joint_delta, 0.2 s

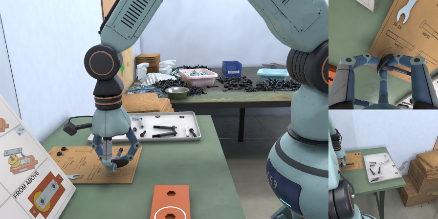R joints 5 26 107 2 37 96, 448 -43 25, 0 0 -100, -21 -98 0, 17, tips 0 -17 132, 14 8 132, -14 9 132. Torso joints 206. Base. Camera 416 561 351, -14 -94 -30, -99 16 -3

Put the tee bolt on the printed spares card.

R500514502503483495485t500505498i493497496m509496495 B500500500
